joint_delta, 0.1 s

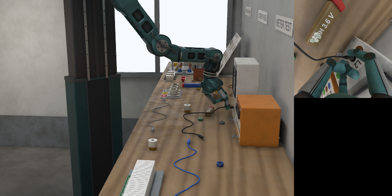R joints -74 30 55 4 -93 25, 242 478 901, 33 37 -87, 57 66 50, 33, tips 0 30 106, 19 11 152, -19 11 152. Torso joints 843. Base. Camera 1476 -754 1398, -81 53 -25, 55 83 -2

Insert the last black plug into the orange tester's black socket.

R498473594502434517499t500500500i499500499m500500500 B500500500
